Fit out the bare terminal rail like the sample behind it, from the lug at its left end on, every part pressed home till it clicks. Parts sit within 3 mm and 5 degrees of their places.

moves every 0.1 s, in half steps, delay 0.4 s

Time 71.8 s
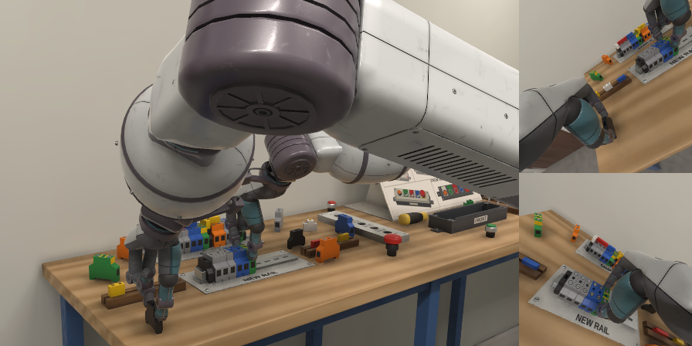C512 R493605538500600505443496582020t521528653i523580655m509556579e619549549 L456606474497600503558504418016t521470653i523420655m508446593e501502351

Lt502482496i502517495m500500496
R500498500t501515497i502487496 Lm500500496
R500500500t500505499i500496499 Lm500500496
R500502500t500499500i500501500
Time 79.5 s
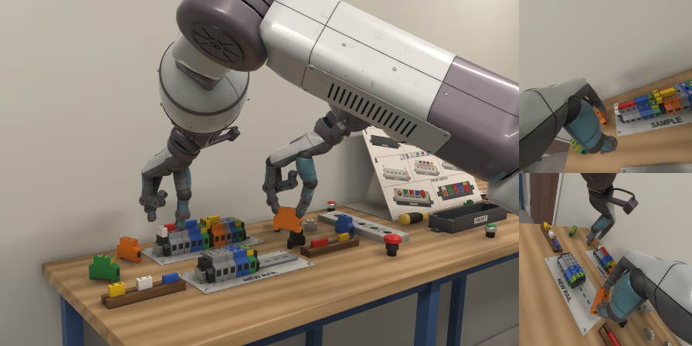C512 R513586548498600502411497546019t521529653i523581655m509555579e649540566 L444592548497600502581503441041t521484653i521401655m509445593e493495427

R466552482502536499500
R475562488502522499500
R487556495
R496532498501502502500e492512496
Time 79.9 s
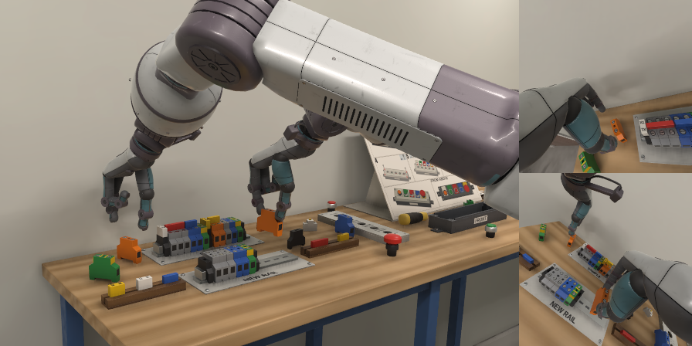C512 R504588545498600503435497576019t521529653i523581655m509555579e634538558 L429593550498600502585503447041t521484653i521401655m509445593e492500433

hold
L502498499
hold
R497504499 L500504500t500498500i500502500
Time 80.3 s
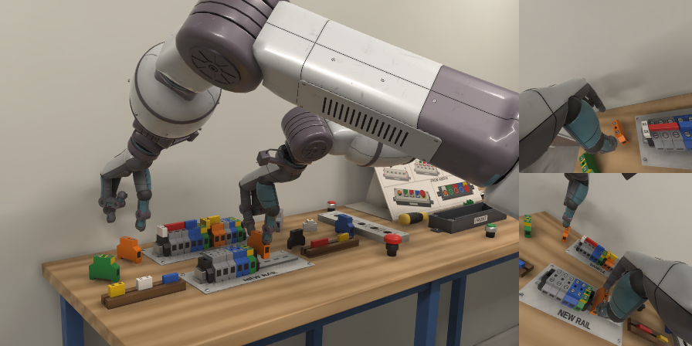C512 R500600543499600503443497582019t521529653i523581655m509555579e628543555 L429593550497600502585504447041t521484653i521401655m509445593e492499433

R492512496501500497500 L501514502t500495500i500505500
R490518492502500496500 L502528503
R491520494502500496500 L501536504t500496500i500505500
R495520496 L501538504t500496500i501506500
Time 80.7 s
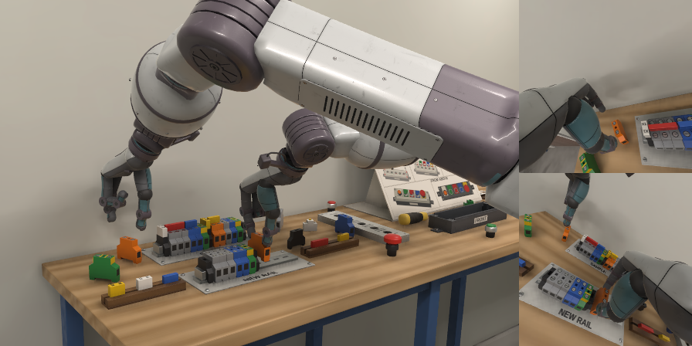C512 R500599543498600504443496582019t521529653i523581655m509555579e628543555 L429593550497600502585504447040t521484653i521401655m509445593e492499433

R497524499 L502534503t500496500i501506500
R500528500t503518496m500501499 L502530503t500496500i501506500
R500538500 L501520502t500496500i500506500
R500548500e500518500 L499516503t500496500i500506500
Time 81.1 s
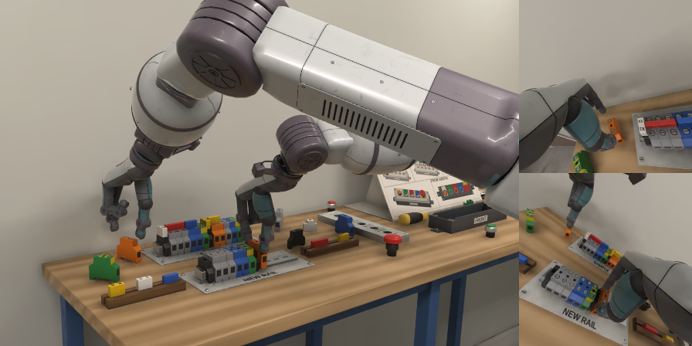C512 R499604542501600505442497582019t521529653i523581655m509555579e625545553 L429600551497600502585504447032t521479653i522407655m509445593e492502435

R500548500t502518496 Lt500496500i500506500
L495510503500498500500t500496500i500501500
R499534503 Lt500499500
R498518501 Lt500494499i501508498m500500499
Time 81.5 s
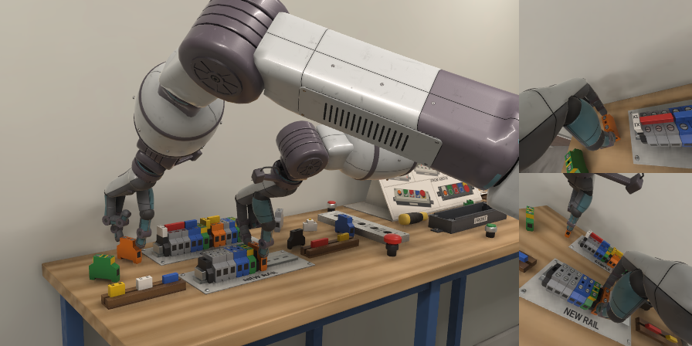C512 R499605542500600505443496582019t521529653i523581655m509556578e625546553 L431603551496600502585504447023t521474653i522414655m509445593e491504437

R500504500 Lt501488497i502515496m500501496
R500494500 Lt501483496i503519495
R500494500500500500500 Lm500500496
Lt502482496m500500496
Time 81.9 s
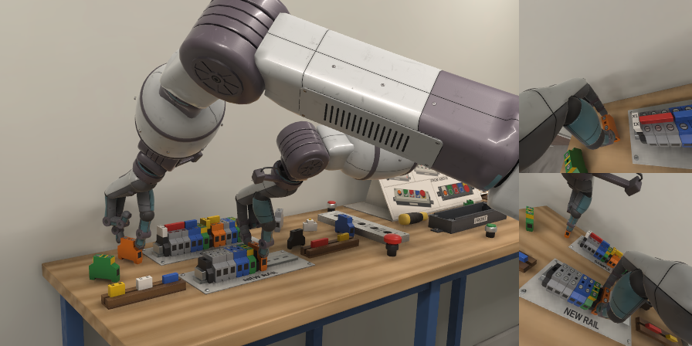C512 R499605542500600505443496582019t521529653i523581655m509556578e625546553 L430604551496600502585504448020t521472653i523416655m509445593e491504437

R500496500 Lm500500496
Lm500500496
Rt501514497i502486496
R500500500t500505499i500495499 Lm500500496
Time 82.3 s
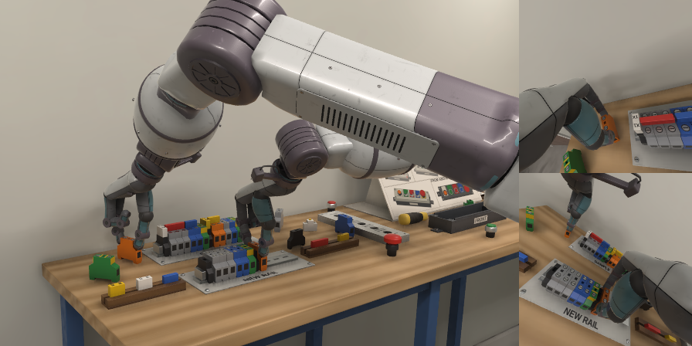C512 R499604542500600505443496582019t521529653i523581655m509556578e625546553 L430604551497600502585504448019t521471653i523419654m509446588e491504437

R500502500t500499500i500501500
Lm500500496
R500496500i500501500
R500474500t500499500e500478500 Lm500499498
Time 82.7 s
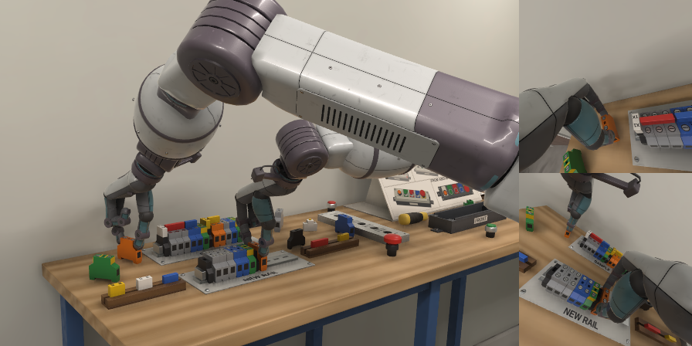C512 R499604542500600505443496582020t521528653i523582655m509556578e625546553 L430604551496600502585504448019t521471653i523419654m509446583e491504437

R502448506500502500500t500497500i500502500
R509432538500512500500t500493500i499508499m500499504
R516438574500524500500t500491500i498512499m500498509
R523464605500534500500t501490500i499513500m500498509e516478509
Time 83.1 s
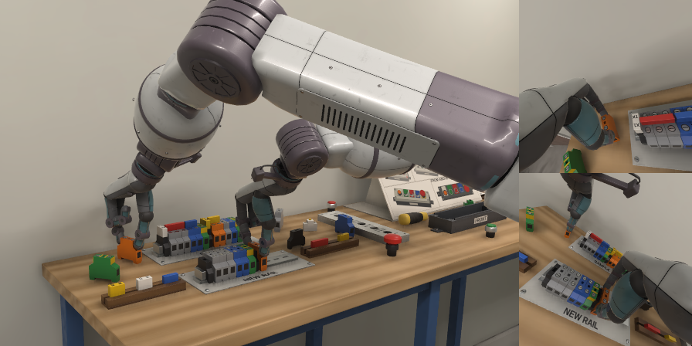C512 R499603542501600505443496582023t521527653i523584655m509556578e625544553 L430605551496600502585504448019t521471653i523419654m509445579e491504437

R527492622498538501500i499509500m500499509e510490508
R531508631500540500500t500497500e510504508
R530508632501542502500t500501500i500502500m499501504e505506504 L498498501e502494503
R530510629501542502500e496504498 L500478500
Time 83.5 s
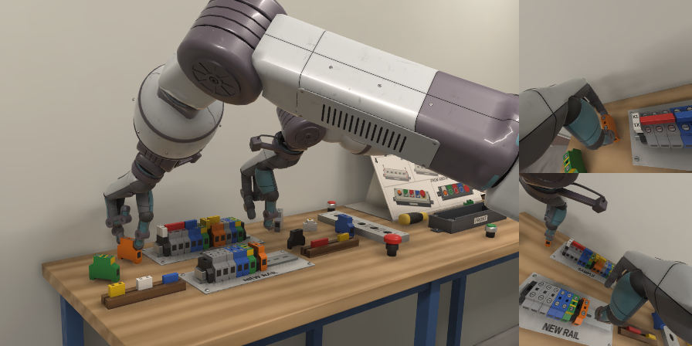C512 R502590556501600505456496590036t521518653i521595654m509554586e627538554 L430604551496600502585504448019t521471653i523419654m509445579e491504437

R530506629501542502500e485504493 L503448501
R531510627503542501500m500500501e478508486 L513414501500502500500
R529508621503540501500e471506479 L530396499500506500500
R522504596503532501500 L569416499500510500500
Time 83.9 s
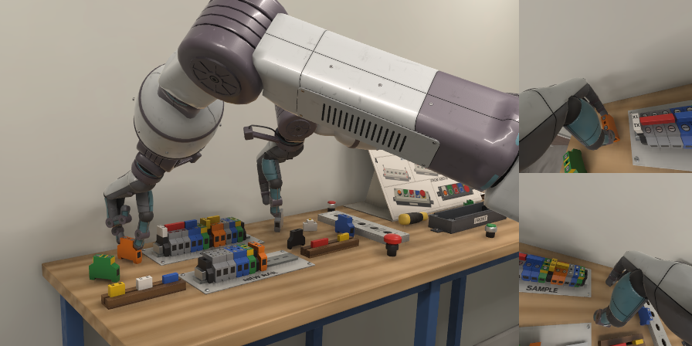C512 R509592584501600503486497599041t522516653i521600655m508554592e628538555 L430603551496600502585504448019t521471653i523419655m509445579e492502437

R516504566503522501500 L608458494499514498500
R505502533 L626486494499518498500
R501502512 L632496495500518500500
R497500499503500501500 L632500495500518500500
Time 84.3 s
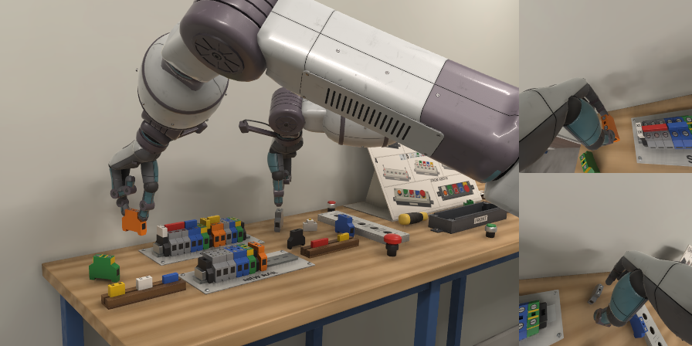C512 R515593609502600502514497599040t522516653i521600655m508554593e622540551 L437585551496600503583505445019t521471653i523419655m509445579e494493430

L632500495499518498500
L632502495498518497500
L632504495499518498500e497504488
L630506496499518498500e492512491
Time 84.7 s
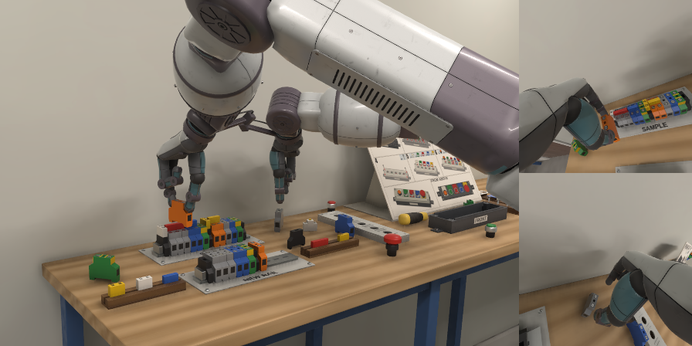C512 R516593614502600503519496598040t522516653i521600655m508554593e620540550 L465583550496600503575506434019t521471653i523419655m509445579e496486423

L618516492499516498500
R500500500 L579540492499512498500
L536566490499508498500
L505570489
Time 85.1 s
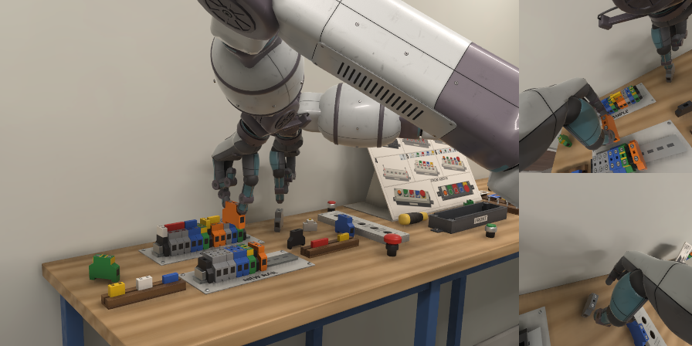C512 R516593614502600504519496598040t522516653i521600655m508554593e620540550 L493583549496600503566505425019t521471653i523419655m509445579e497485421

L492558491
L494532495
hold
hold
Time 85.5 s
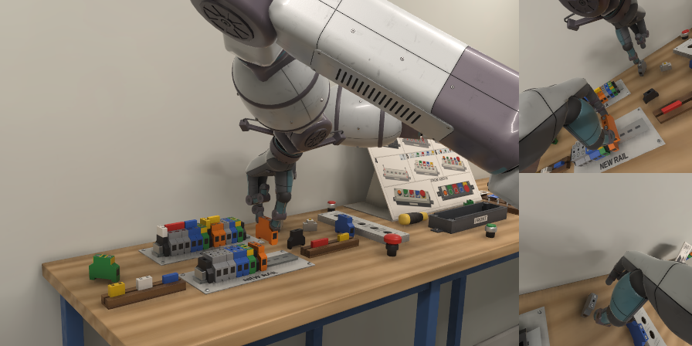C512 R516593614502600504519496598040t522516653i521600655m508554593e621540550 L504594547496600503561505421019t521471653i523419655m509445579e495488424

L500498500
R500504500t500502500i500498500 L497502499
R497516499t500505500i500495500 L495510496
R497528499i500495500 L494518495498498501500
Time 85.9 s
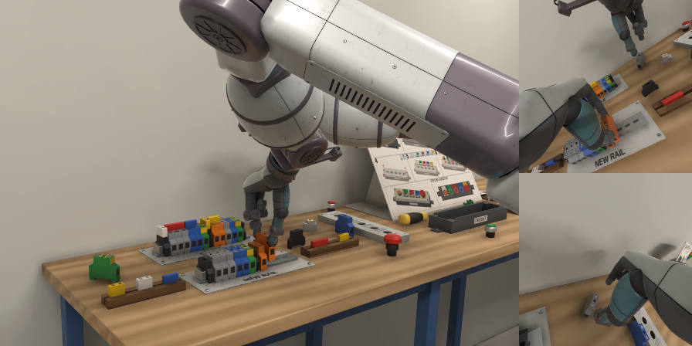C512 R516593613502600504519496598040t522516653i521600655m508554593e621540550 L503598546497600503561504421019t521471653i523419655m509445579e494490425

R497536499t499504500i500495500 L495520496
R497538499t500504500i501495500 L497518499t503483497m500499500
R497536499i501495500 L500522500
R496528501t500503500i500495500 L500528500
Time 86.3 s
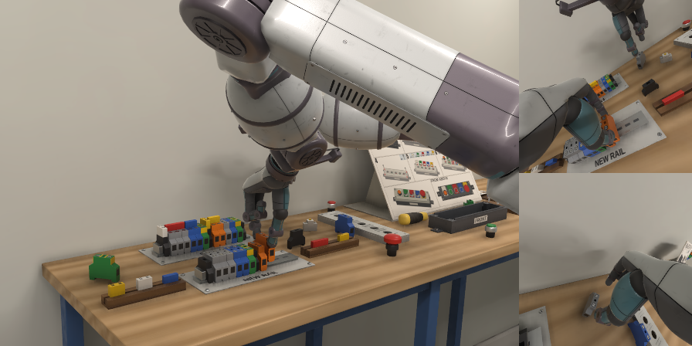C512 R515596613502600504519496598035t522520653i521596655m508554593e620542550 L502601545497600503562504421019t521471653i523419655m509445579e494491425

R497520499t500504500i500495500 L500534500
R498516501t500504500i500495500 L499544498498500501500t501483496
R498512504t500504500i501495500 L499546498
R495510506500500500500t500504500i501495500 L499544498
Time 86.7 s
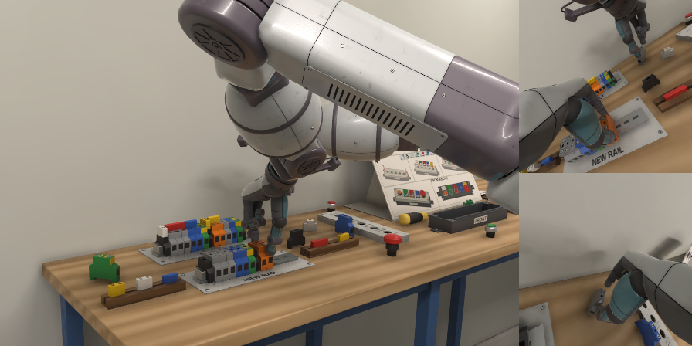C512 R515603613502600504519496598028t521524653i522591655m508554593e619546549 L502604546496600503562505421019t522471653i523419654m509444579e493493426

Rt500504500i501495500 L499530498
R496506505t500499500i500498500 L498514497
Rt500506499i500494499m500500499 L499502498
Rt501513497i501488497m500499496 L499492498
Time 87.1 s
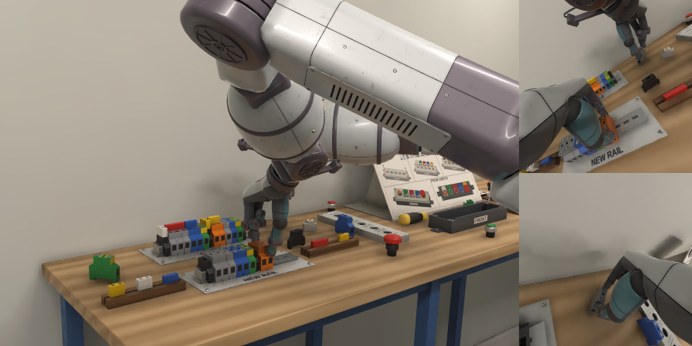C512 R515605613501600504519496598021t521528653i523585655m508554593e619547549 L502604546495600504562506422020t521472653i523419654m509444579e493493427

Rt502519496i502484496 L500490500
Rm500500496
Rt502518496i503483495m500500496
Rm500500496
